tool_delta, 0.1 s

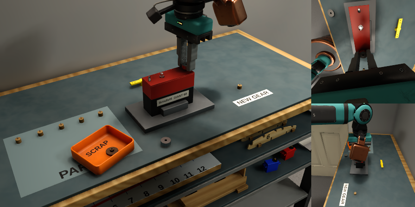R 66 389 742, -1 100 0, -61 0 79, 21. Camera 520, -1 56 83, 100 2 0

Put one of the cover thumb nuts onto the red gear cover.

R500500501500499578494
